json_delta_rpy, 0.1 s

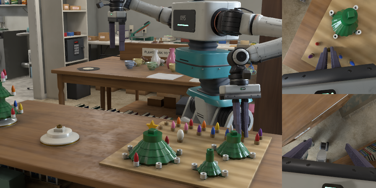R 404 -176 1032, 0 0 -100, 0 -100 0, 128. L 200 523 795, 6 25 -97, 98 -21 0, 12. Base. Camera 955 1465 1203, -37 -90 -23, -92 38 0

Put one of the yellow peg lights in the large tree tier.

{"left": {"position": {"x": 0.0, "y": 0.0, "z": 5.0}, "grip": 0.07}}
